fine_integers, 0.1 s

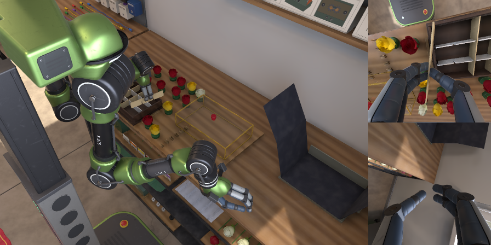R 281 -537 247, 42 -67 -61, 33 -51 79, 13, tips 0 -15 146, 12 14 146, -12 14 147. L 455 182 135, 4 -8 -100, 27 96 -7, 0, tips 0 6 144, 12 -7 145, -12 -7 146. Base. Camera -203 -835 1164, 46 53 -71, 74 -68 -3
28060,-53704,24668,21577,6336,3017,1251,0,-1541,14572,1152,1448,14632,-1152,1391,14674,45453,18243,13488,4262,30609,-1224,0,0,568,14354,1151,-718,14547,-1152,-699,14588,0,0,0

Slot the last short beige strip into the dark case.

28046,-53700,24672,21576,6334,3010,1224,0,-1514,14577,1151,1419,14626,-1151,1383,14678,45341,24009,12025,471,31279,-1384,0,0,-2136,12553,1151,1645,13196,-1151,1748,13146,2,-10,-1
